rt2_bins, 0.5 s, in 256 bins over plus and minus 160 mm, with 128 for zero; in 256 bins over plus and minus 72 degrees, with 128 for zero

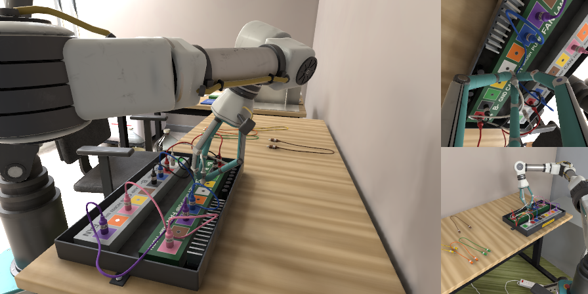R 401 -406 78, -28 26 -92, -69 61 38, 8, tips 0 -12 198, 7 5 199, -9 5 199. Base. Camera 187 -887 346, 44 82 -36, 89 -46 2

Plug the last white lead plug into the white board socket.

0 133 124 123 128 119 126 240 128 128 128 128 128 128 128 128 128 128 128 128
